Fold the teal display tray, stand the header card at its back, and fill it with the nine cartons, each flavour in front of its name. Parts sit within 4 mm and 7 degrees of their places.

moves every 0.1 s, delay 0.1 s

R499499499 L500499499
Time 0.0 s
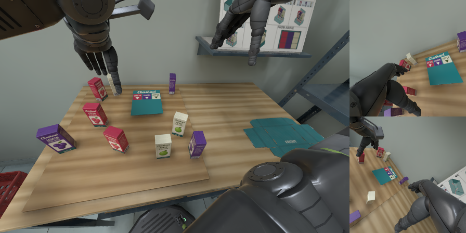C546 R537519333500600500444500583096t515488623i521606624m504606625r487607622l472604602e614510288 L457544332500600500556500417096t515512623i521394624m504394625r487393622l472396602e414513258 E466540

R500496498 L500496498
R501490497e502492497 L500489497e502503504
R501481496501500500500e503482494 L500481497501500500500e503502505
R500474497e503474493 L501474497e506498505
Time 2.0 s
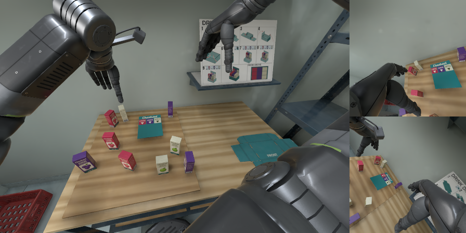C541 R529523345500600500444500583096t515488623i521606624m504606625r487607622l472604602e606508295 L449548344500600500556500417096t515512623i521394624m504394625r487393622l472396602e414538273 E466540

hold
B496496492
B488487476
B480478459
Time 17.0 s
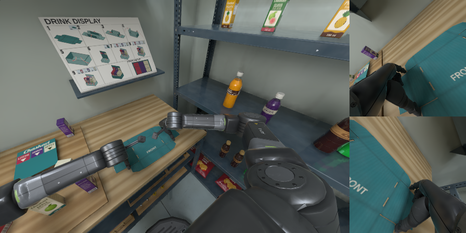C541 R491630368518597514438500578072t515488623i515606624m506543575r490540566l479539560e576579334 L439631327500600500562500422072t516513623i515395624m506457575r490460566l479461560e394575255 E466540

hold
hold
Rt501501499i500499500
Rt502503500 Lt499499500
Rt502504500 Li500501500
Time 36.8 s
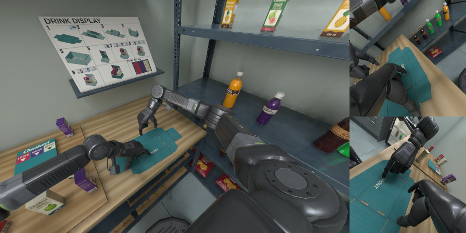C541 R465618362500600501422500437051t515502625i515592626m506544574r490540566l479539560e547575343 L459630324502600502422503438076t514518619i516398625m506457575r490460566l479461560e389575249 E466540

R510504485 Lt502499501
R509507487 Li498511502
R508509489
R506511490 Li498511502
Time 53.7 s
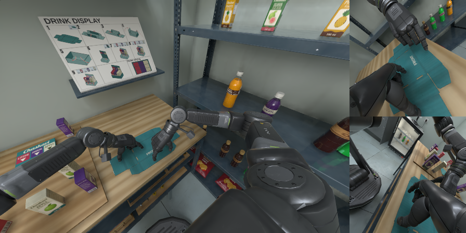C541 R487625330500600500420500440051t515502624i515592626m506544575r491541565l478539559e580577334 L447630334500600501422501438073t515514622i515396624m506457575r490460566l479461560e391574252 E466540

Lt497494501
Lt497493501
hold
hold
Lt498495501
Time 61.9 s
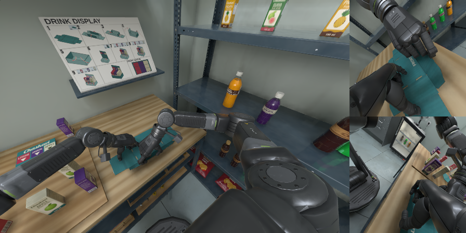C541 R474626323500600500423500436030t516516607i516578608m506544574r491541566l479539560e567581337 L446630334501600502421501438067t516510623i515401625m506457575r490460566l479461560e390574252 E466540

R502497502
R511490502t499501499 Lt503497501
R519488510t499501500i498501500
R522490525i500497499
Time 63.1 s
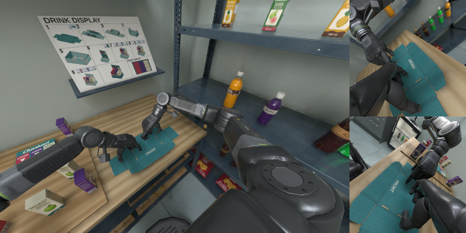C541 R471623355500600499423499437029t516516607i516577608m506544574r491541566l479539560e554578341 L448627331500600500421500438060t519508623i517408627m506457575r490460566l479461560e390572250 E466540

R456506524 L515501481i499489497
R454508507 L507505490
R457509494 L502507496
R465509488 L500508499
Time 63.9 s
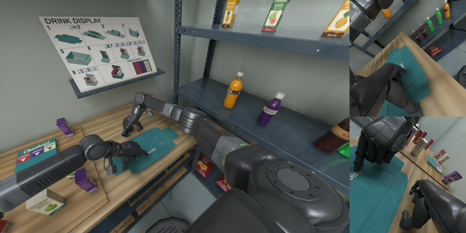C541 R441631365500600500423500436029t516516607i516577608m506544574r491541566l479539560e519577338 L455630323500600500423501437073t515513623i515394624m506457575r490460566l479461560e388573248 E466540

R500500500
Lt500497501
hold
hold
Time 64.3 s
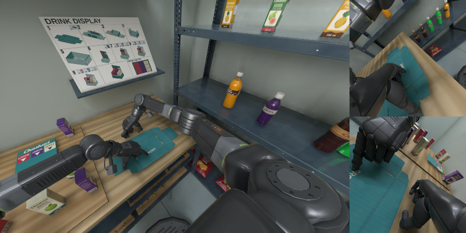C541 R441632365500600500423500437029t516516607i516577608m506544574r491541566l479539560e518577338 L455630324500600500423501437074t515514622i515395624m506457575r490460566l479461560e388573249 E466540

Lt500496501
R501499499
Lt500495502i500499500
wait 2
Lt500494502
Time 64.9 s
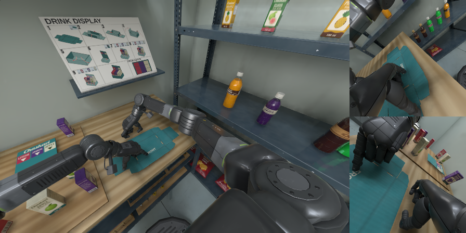C541 R441632365500600500423500437029t516516607i516577608m506544574r491541566l479539560e519578338 L455630324500600500423501437073t515514622i515395624m506457575r490460566l479461560e388573249 E466540

R501500500 Li500498499
R501504499
R501508498 Lt500494502
R501508497 Li500497499
R501505497 Lt500493502
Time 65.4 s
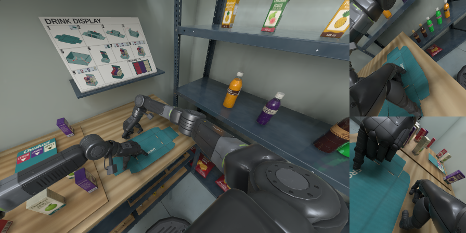C541 R441634364500600500423500437029t516516607i516577607m506544574r491541566l479539560e519578337 L455630324500600500423501437073t515514623i515396624m506457575r490460566l479461560e388573249 E466540

R503504496
R505504494t501500500
R507504492i500501501 Lt500493502
R507504493i499501501e511502503
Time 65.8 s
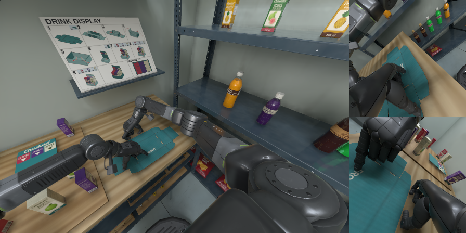C541 R442634363500600501423500437029t515517607i516576607m506544574r491541566l479539560e521580338 L455631324500600500423500437073t515513623i515394623m506457575r490460566l479461560e389573249 E466540

R506503494t503500500 Li501499500
R505502494499499499500t504499500i500502501 Lt500493502
R504501494
R503499494t504499500 Li498499499
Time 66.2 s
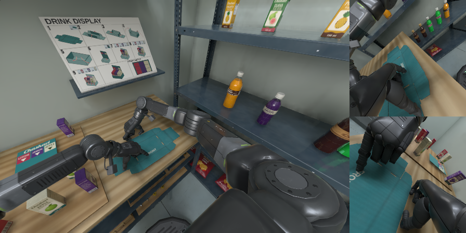C541 R443634362500600500422500437028t514517607i516576607m506544574r491541566l479539560e524580338 L456631323500600500422500437073t516513623i517394624m506457575r490460566l479461560e389573249 E466540

R503496494 Lt499492502
R502494494t504500500i499503501
R502492494t504500500 L499507499500499500500i497500500
R502492494 Lt498491502i497501500
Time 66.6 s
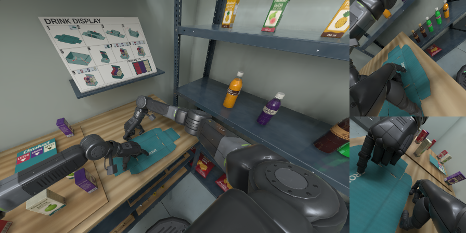C541 R444633361500600500423500437029t515516607i516577608m506544574r491541566l479539560e525579338 L456631323500600500422500437074t516513623i517393623m506457575r490460566l479461560e389573248 E466540

R502492493
R502491492t499500500 Lt498492502i498502501
R503491492t498500500 Lt497493501i497503501
R504492491t497500500i500502500 L498507499t497494501
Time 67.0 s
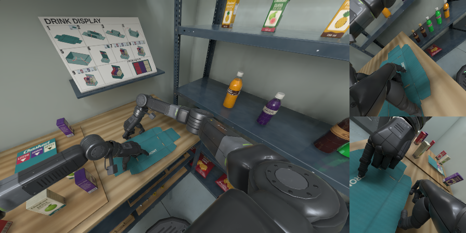C541 R444629361500600500422500437030t518516607i516577608m506544574r491541566l479539560e527579339 L456631323500600500423500437074t516514622i516392623m506457575r490460566l479461560e389573249 E466540

R504495492 Li498504501
R503498493 Li498504501
hold
Li498505501
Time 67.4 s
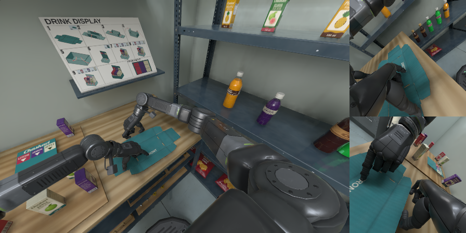C541 R445627360500600500422500437029t516516607i516577607m506544574r491541566l479539560e529578340 L455631323500600499423500437074t516513622i515392623m506457575r490460566l479461560e388573249 E466540

Lt496494500
Li498506501
Lt496494501i498507502
Li499509502
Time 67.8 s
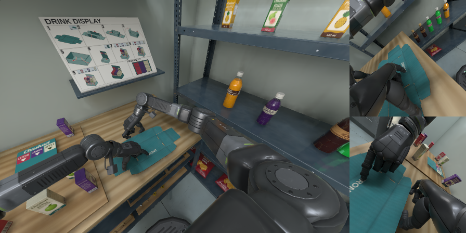C541 R445627360500600500422500437029t516516607i516577607m506544574r491541566l479539560e529578340 L455631323500600499423500436074t516513622i515392622m506457575r490460566l479461560e389573249 E466540

Lt495492502i499511503
Li499512503
R501502495 Li499514504
Lt495492502i499515504
Rt500500499 Lt495492501
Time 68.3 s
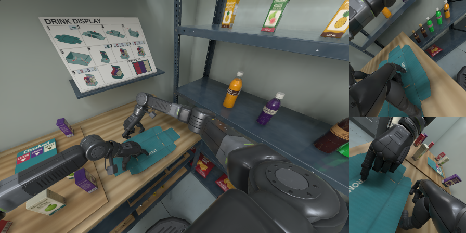C541 R445627360500600500422500437029t516516607i516578607m506544574r491541566l479539560e529578340 L456631323501600500423501436074t515515622i515394623m506457575r490460566l479461560e388574248 E466540

Li500514503
Li500513503
Rt499498501i499503501 Lt494493501
R499501499t499492509i499510511 Lt495494501
R497500503t499489514i499518518 Lt496494501
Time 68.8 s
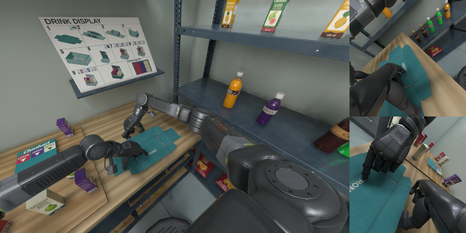C541 R445627360500600500422500437030t516516607i516578608m506544574r491541566l479539560e528578340 L456630324501600500423501436071t514513622i515397624m506457575r490460566l479461560e388573248 E466540

R497499507t497487516i500512517
R499497513t501492510i501501507 Li501511503
R506498515500501500500t502497504i500497501 Lt498495501
R512499515t502499500
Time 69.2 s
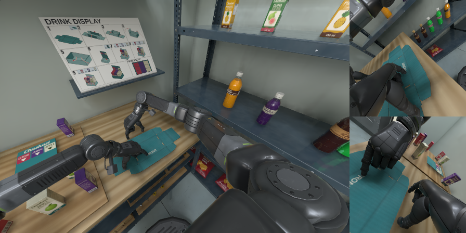C541 R445627364500600500423500436050t515502624i515591626m506544574r491541566l479539560e524577340 L455630324501600500423501436070t513512622i514398624m506457575r490460566l479461560e388574249 E466540

R517499516 Lt498495501
R517499515500501500500t499499500 Lt498495501
R517499514500502500500 Lt499495501i501511502
R515500512
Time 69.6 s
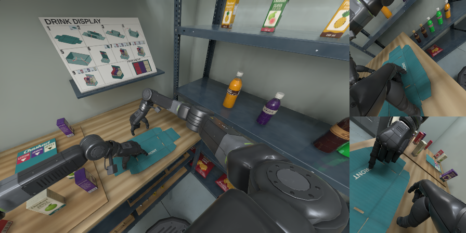C541 R451627370500600499422499438051t516502624i515591626m506544574r491541566l479539560e526576341 L455630324501600501423501436070t514513622i515398625m506457575r490460566l479461560e388574249 E466540

R511504507
R506508500
R505508495
R505504492
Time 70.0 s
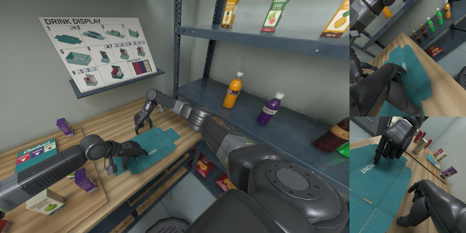C541 R455629372500600499421499438051t516502625i515591626m506544574r491541566l479539560e529577341 L455630324501600501423501436070t514512622i515398624m506457575r490460566l479461560e388574249 E466540

R504497493e514499502 Lt499495501
R503491495
R503487495i501500500
R504486493
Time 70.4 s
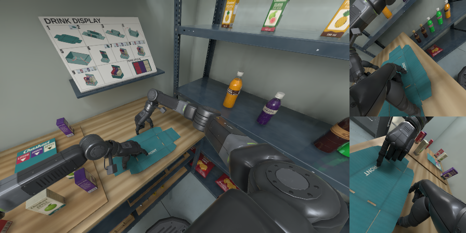C541 R457628370500600500421500439051t514502624i514592625m506544574r491541566l479539560e534577341 L455630324501600501423501436070t515512622i516398624m506457575r490460566l479461560e388573248 E466540

R506486491 Lt499495500
R507486490500500500500i502500500
R509488488t502500500
R510490486 Lt500494501
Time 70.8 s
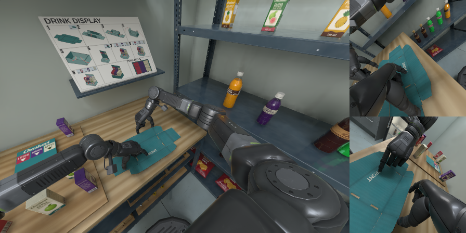C541 R459623368500600500421500439051t514502624i514591625m506544574r491541566l479539560e539576342 L455630324501600501423501436070t515512622i516398624m506457575r490460566l479461560e388573248 E466540

R511493484i502500500
R512496482t502501500
R513500482
R512502484
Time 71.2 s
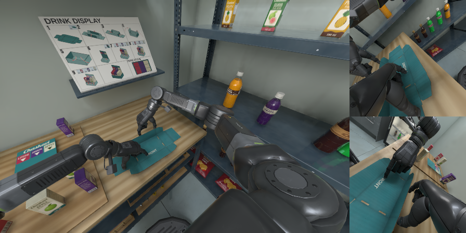C541 R464620361500600500421500439051t515502624i515592625m506544574r491541566l479539560e547576342 L455630324501600501423501436070t515512622i516398624m506457575r490460566l479461560e388573249 E466540

R511503485
R511504485t501500500
R509507486i501500501
R507509489
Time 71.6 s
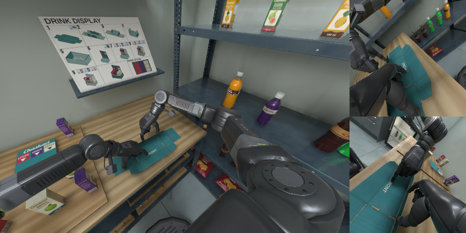C541 R468621356500600500421500439051t516502624i515592625m506544574r491541566l479539560e554578341 L455630324501600501423501436070t515512622i516398624m506457575r490460566l479461560e388573249 E466540

R504506493t500499500 Li499511502
R502504496
Lt501495501
Ri502501500
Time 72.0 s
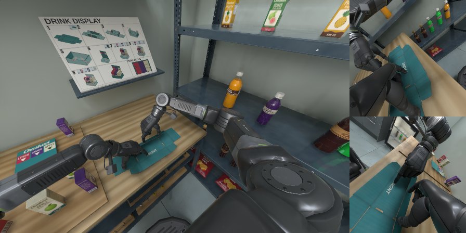C541 R470623354499600500421499439050t514502624i514591626m506544574r491541566l479539560e557579341 L455630324501600501423501437070t514512622i515398624m506457575r490460566l479461560e388573249 E466540

Li500511503
R501503498
R498499502t503499500
R494493508
R489490513t503499500i502501499
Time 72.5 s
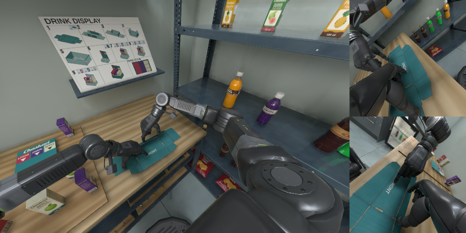C541 R469622354500600500421500439051t514502624i515592626m506544574r491541566l479539560e556579341 L455630324501600501423501437070t515512622i515398625m506457575r490460566l479461560e388573249 E466540

R487489516t499500500e481491505
R486487516 Lt502495501
R488483514
R499481499i499500500
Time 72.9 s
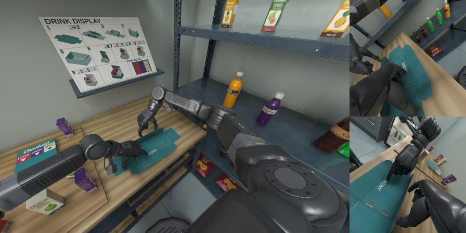C541 R464618361500600499421499439052t515502624i517592625m506544574r491541566l479539560e549576342 L455630324501600501423501437070t515512622i515398625m506457575r490460566l479461560e388573249 E466540

R513482482 L498508497
R526492467i498499501 L499501497
R532502458 L498492498
R535509454e548501489 L493490506
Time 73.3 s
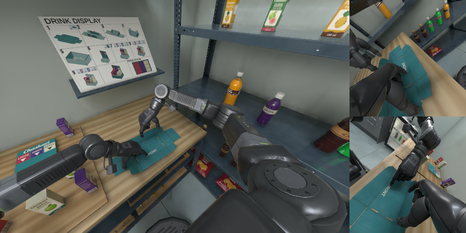C541 R469613355500600500421500439052t515502624i516593625m506544574r491541566l479539560e556575342 L455630324501600500423501437067t516510622i515399625m506457575r490460566l479461560e388573248 E466540

R535510453 L486492515500501500500t500502501i500501500
R533511455 L483497520500502500500t499503501i500490498
R530512459 L483499521500502500500t499503500i500487497
R524516467 L488505515t499502499
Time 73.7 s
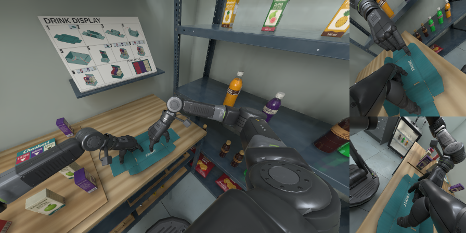C541 R485617334500600500421500439051t515502624i515592626m506544574r491541566l479539560e575575337 L450627330500600500422500438066t516511624i515402626m506457575r490460566l479461560e389572250 E466540

R517519476 L494510506i500495498
R510518485 L499512500
R505514492 L499509499t500501500
R501508497 L499508498
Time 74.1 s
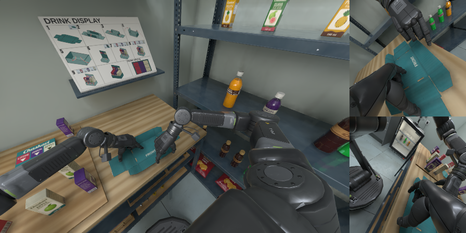C541 R491625326500600500421500439051t515502624i515592626m506544574r491541566l479539560e584575332 L448630333501600500421501438071t515513622i515397624m506457575r490460566l479461560e391574252 E466540

Li500497499
Li500496499
Li500495498
Lt500498500
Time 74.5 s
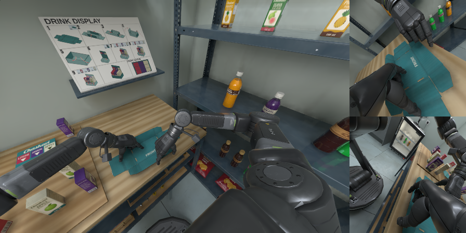C541 R491626326500600500421500439051t515502624i515592626m506544574r491541566l479539560e584576332 L448630334501600500421501438072t515513623i515396624m506457575r490460566l479461560e391574252 E466540

Lt500498501
Li501496499
R498500500
Lt500498501
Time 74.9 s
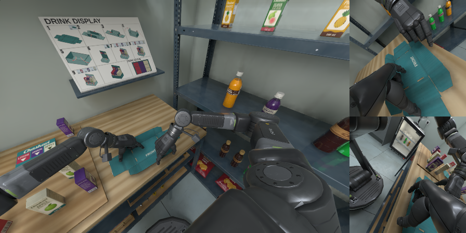C541 R491626326500600500421500439051t515502624i515592626m506544574r491541566l479539560e584576332 L447630334500600500421500438073t515513623i515394623m506457575r490460566l479461560e391574252 E466540

hold
hold
R495503499500501499500 Lt500497500
R492507498501502499500 Lt500497501
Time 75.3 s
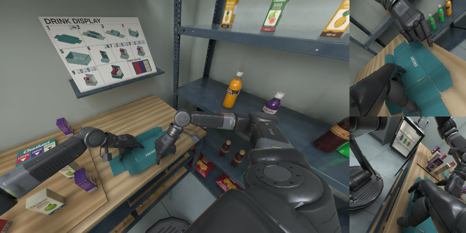C541 R491627326500600500421500439051t515502624i515592626m506544574r491541566l479539560e584576332 L447630334500600500421500438073t515513623i515393623m506457575r490460566l479461560e391574253 E466540

R491506501 Li500499500
R492502504500501500500
R494496505
R496492504
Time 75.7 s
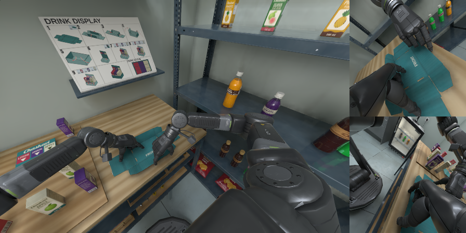C541 R488629326501600500420500440051t515502624i515592626m506544574r491541566l479539560e581578333 L447630334500600500421500438073t515513623i515394623m506457575r490460566l479461560e391574253 E466540

R496489505
R495488506
R493487508t498501500 Li501500500
R492487509i499501499
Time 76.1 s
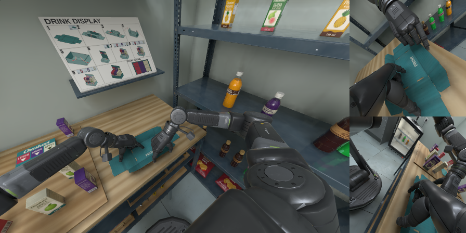C541 R487625328501600500420500440051t516501624i515591626m506544574r491541566l479539560e580577334 L447630334500600500421500438073t515513623i515393623m506457575r490460566l479461560e391574253 E466540

R490488511
R489490514 Li502500500
R487493516t497501500
R486496517e485498507 Li502501500
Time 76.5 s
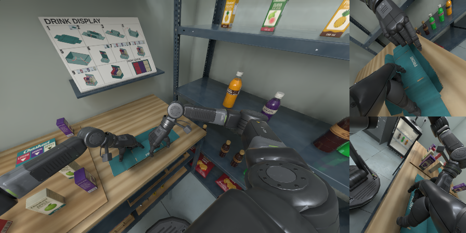C541 R483620333501600500420500440051t516502624i515592625m506544574r491541566l479539560e576577336 L447630334500600500422500438073t515513623i515393623m506457575r490460566l479461560e391574253 E466540

R486499516 Lt501496501i502502501
R488501515 Lt500496501i501504501
R488504514 Li501506502
R489505514 Li502508502
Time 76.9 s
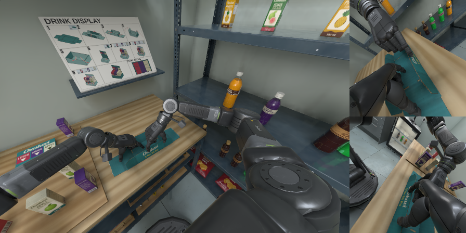C541 R479620339501600500420500440051t514502624i515592625m506544574r491541566l479539560e570577338 L447630334500600500422500438073t516513623i515393623m506457575r490460566l479461560e391574253 E466540

R490507512i499500500 Li502509503
R493508509t499500500 Li502511504
R496506505 Lt499494502i501512504
R498504502i499500500 Li501514504
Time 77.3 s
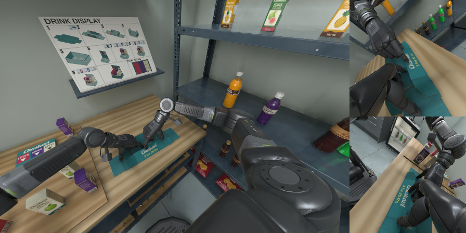C541 R475623344501600500420500440051t516502624i516592625m506544574r491541566l479539560e565578339 L448630334501600500422501438073t515514622i515395624m506457575r490460566l479461560e391574253 E466540

Rt497500500 Lt500494502
L498508497
hold
R500503501 Lt501493502
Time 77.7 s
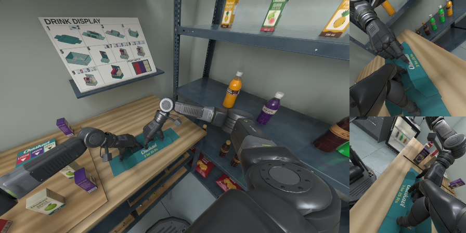C541 R475623344500600500420500440051t516502624i516592625m506544574r491541566l479539560e565578339 L448630334501600501422501438071t515513623i515398625m506457575r490460566l479461560e391575253 E466540

R503498496t496500500
R507492490i498499501
R510490485
R512489483
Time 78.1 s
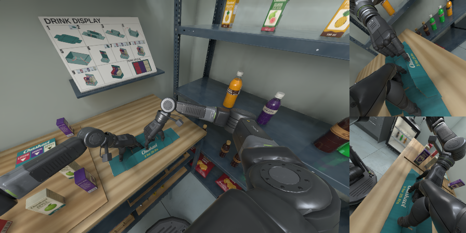C541 R477621341500600500420500440051t513502625i514592626m506544574r491541566l479539560e567578338 L448630334501600501422501438072t515513623i516398625m506457575r490460566l479461560e391574252 E466540

R512487483t502504500i501496500l500500499 Lt500492502
R512483485t503513500i502487500m500500498r499500498l500500498
R518485494500501500500t503525499i503476499m500500497r499500497l500500497
R527489506500502500500t501496500i500505499m500500501r500500501l500500501 Lt500492502
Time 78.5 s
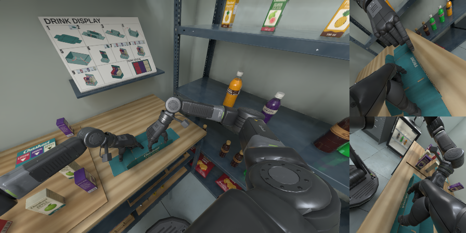C541 R481616336500600500420500441044t514506625i515587626m506544574r490541565l479539559e573575337 L448630334501600501421501438071t515513623i516397625m506457575r490460566l479461560e391574252 E466540

R537495515500503500500m500500502r500500502
R543500520499504499500l500500502
R543501521499504499500 Lt500493501
R540502519500504500500 Lt499494501
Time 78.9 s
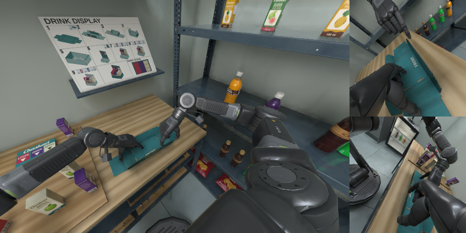C541 R498614342500600500417500445049t515503625i515591625m506544574r490540566l478539560e586570332 L448630334501600501421501438071t515513622i516398625m506457575r490460566l479461560e391575252 E466540

R533501516500503500500e523484487 Lt499495501
R526501513500503499500 Lt499495501
R517500509
R511500505500501500500 Li501511502
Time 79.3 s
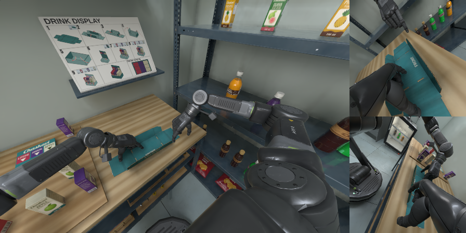C541 R511615349500600500414500449051t515502625i515591625m506544574r490540566l478539560e595564327 L447630334501600501422501438071t515513622i515398625m506457575r490460566l479461560e391574252 E466540

R505500503
hold
R499499500
R499499499
hold
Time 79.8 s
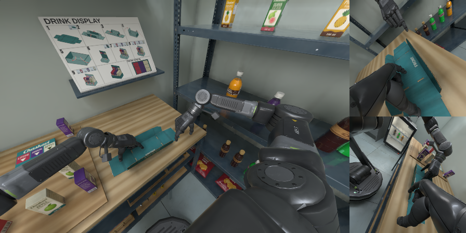C541 R513615350500600500414500449051t515502625i515591625m506544574r490540566l478539560e597563325 L447630334501600501422501438071t515512622i515397624m506457575r490460566l479461560e391574252 E466540

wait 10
R499506501
R499513502
R498519502
R498521502500499500500
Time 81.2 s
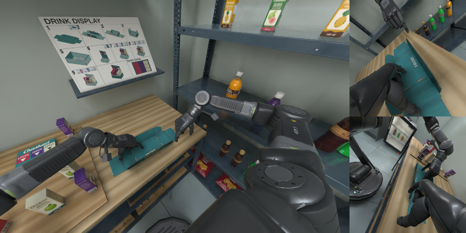C541 R513617350500600500414500449051t515502625i515591625m506544574r490540566l478539560e597564326 L447630334501600501422501438070t515512623i515397624m506457575r490460566l479461560e391574252 E466540

R498521502
R497519503
R490510506 Lt500496501
R484503509
